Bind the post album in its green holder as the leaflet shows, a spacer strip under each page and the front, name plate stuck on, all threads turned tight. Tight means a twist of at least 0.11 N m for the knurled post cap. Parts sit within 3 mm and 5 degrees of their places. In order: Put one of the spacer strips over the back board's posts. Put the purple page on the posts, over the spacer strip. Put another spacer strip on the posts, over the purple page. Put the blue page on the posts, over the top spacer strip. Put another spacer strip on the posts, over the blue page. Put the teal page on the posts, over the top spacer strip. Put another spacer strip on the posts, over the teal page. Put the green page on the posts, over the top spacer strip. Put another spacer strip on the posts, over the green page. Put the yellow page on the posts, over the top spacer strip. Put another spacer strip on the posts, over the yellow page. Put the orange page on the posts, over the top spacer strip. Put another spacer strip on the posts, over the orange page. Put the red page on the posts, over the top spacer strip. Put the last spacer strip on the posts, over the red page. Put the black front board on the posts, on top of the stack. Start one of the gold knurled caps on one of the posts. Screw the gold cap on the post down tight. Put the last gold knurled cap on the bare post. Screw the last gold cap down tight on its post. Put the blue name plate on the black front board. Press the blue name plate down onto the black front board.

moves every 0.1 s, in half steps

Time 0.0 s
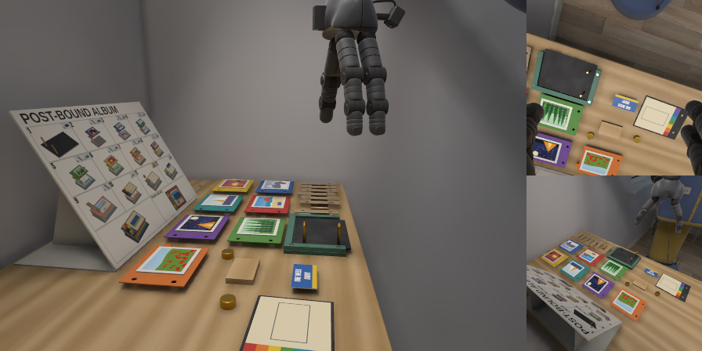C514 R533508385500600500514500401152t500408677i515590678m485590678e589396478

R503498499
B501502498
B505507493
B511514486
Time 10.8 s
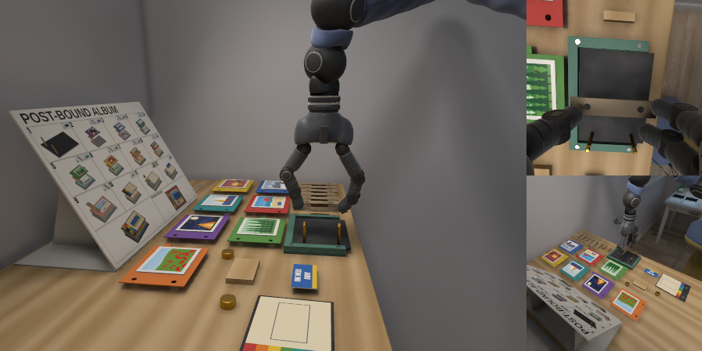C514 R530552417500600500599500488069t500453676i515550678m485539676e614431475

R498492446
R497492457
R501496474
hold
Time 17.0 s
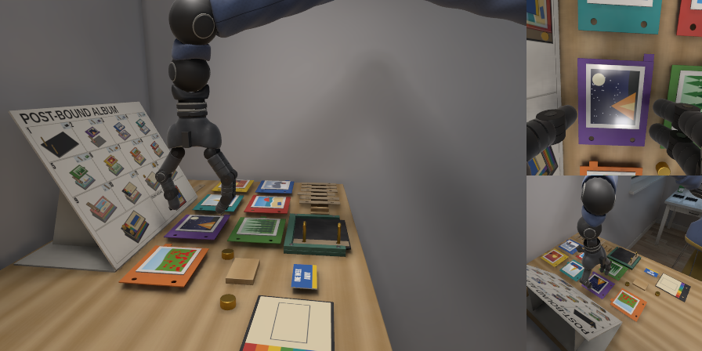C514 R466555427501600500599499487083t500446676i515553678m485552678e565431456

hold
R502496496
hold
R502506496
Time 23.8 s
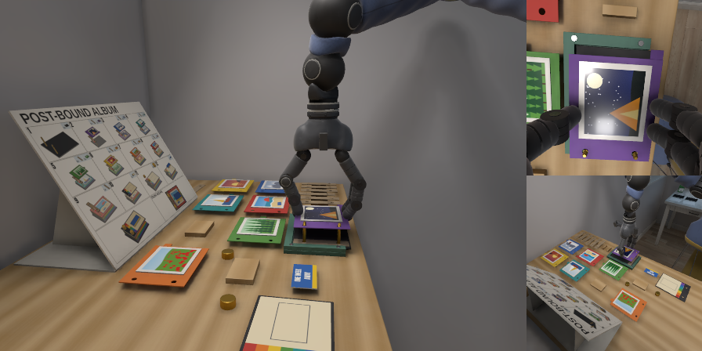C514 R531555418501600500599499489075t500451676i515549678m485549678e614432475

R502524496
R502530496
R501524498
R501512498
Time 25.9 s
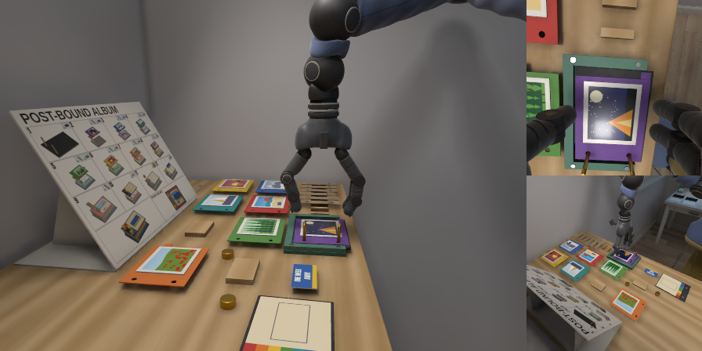C514 R532555427501600499599499489084t500446677i515552678m485552678e621434477

R515494599502502501500e565528516
R514498601502502501500e564526513
R515498599502502501500
R514498592
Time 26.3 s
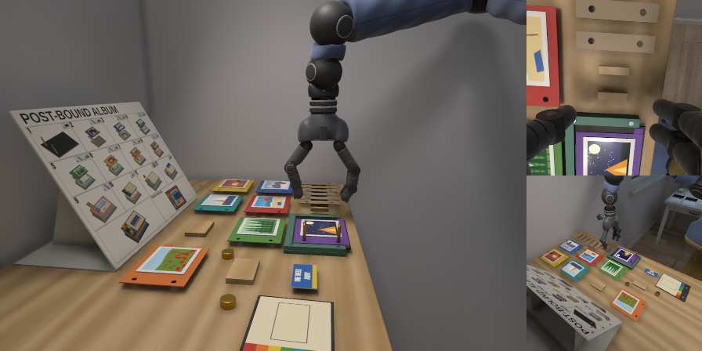C514 R535555449500600499599499488084t500446677i515552678m485552678e634439480

R512498582
R509502563e524514504
R506502544e516508503
R504498521
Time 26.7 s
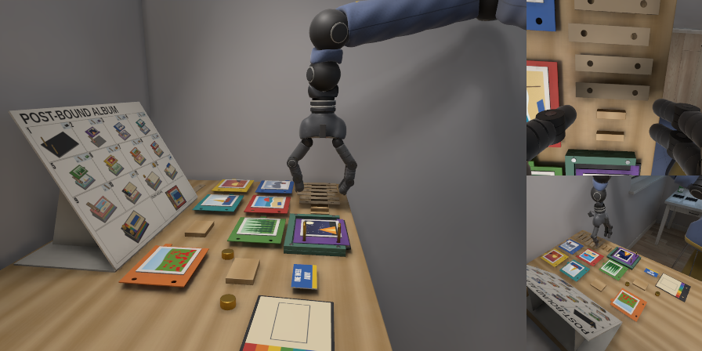C514 R537555463500600499599500487084t500446677i515552678m485552678e640442481

R502498505
hold
hold
R499510502502500501500
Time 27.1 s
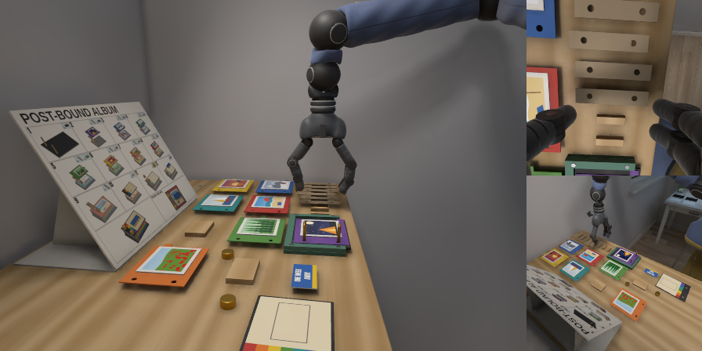C514 R537556465500600500599500487084t500446677i515552678m485552678e640443481

R498522504
R499528502
R500528500
R501522498
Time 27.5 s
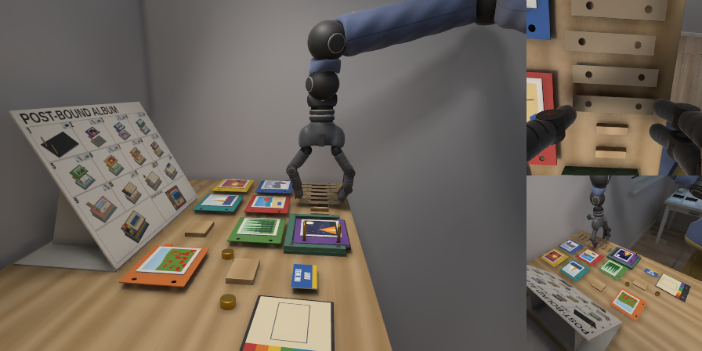C514 R536562466500600500599500487084t500446677i515552678m485552678e639445482

R502514496501500503500
R502506496
hold
Rt500501500
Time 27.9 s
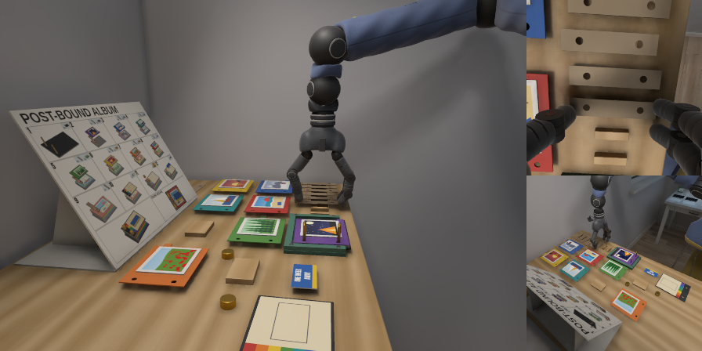C514 R537564466499600500599501487084t500445677i515552677m485552678e639446482

Ri500501501
Rt500504500i500495501m500496500
Rt500505500m500495500
Rt500505500
Rt500505499i500495500m500495497
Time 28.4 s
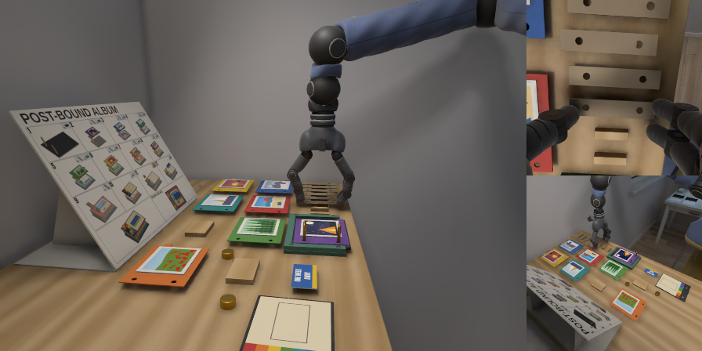C514 R537564466500600501599500487077t500449676i515551678m485548678e639446482

Rt500505497
Ri500495499
Rt500503500i500499500m500499500
Rt500506501i500497500m500497501
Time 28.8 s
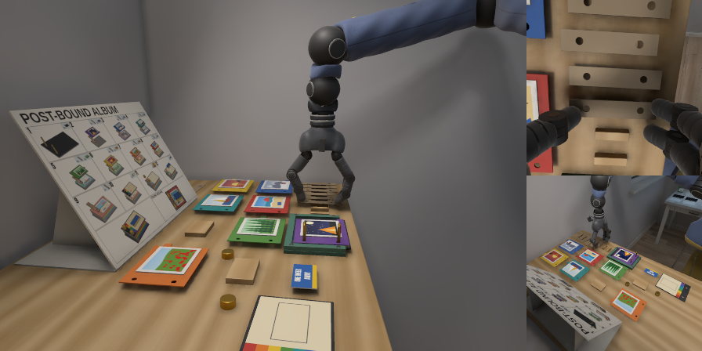C514 R537564466500600500599500487073t500452675i515550677m485545675e639446482

Rt500508501i500494500m500495501
Rt500509500m500495500
R502498496t500508499i500493500m500496499
R502488496
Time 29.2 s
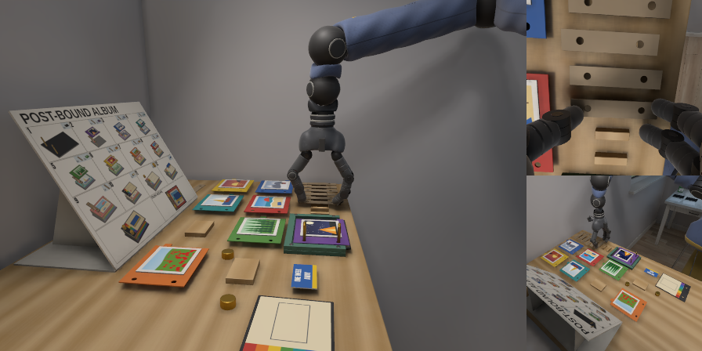C514 R536564466499600500599501487069t500454676i515551678m485540675e639446482

R502476496i500492500e503492497
R499462487e502482495
R497454472
R492460448
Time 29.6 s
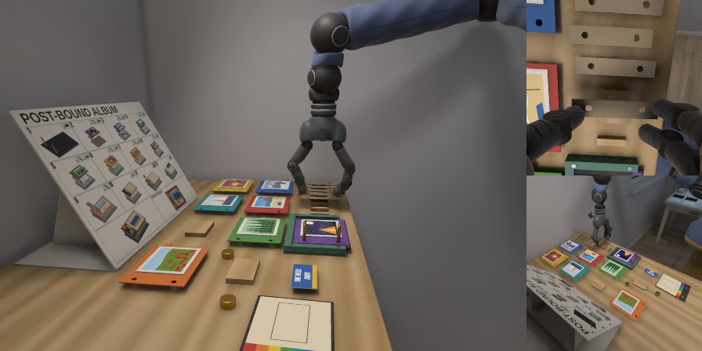C514 R536557463499600500599501487068t500455675i515552678m485539675e640443481

R490472423
R488482405e462476492
R487486396
R488488390
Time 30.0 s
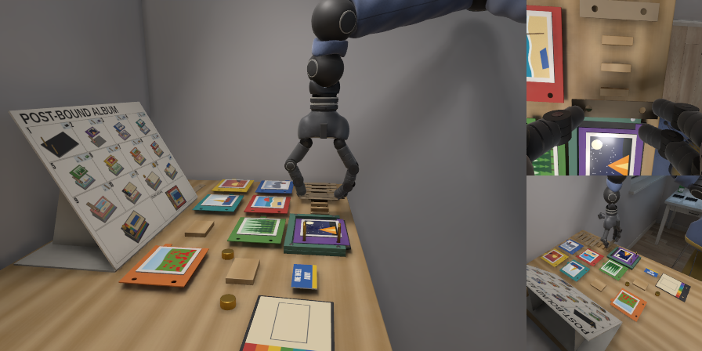C514 R534553442499600501599501487068t500455675i515552678m485539675e632437479

R487490387e443480490
R486490393e440476486
R488490398e441478485
R490492410e445480482
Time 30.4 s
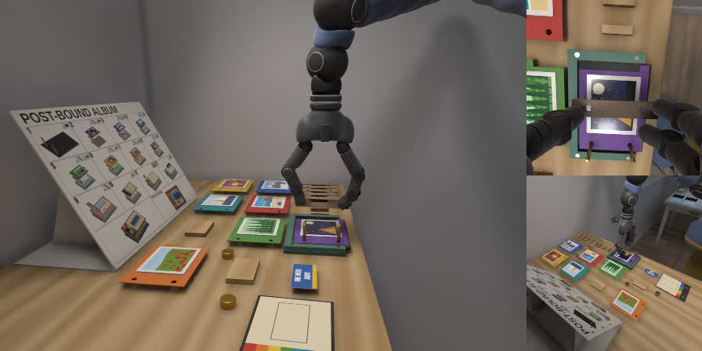C514 R531552420499600501599501487068t500455675i515552678m485539675e619431476

R490492423
R493492438
R494494454
R499498473
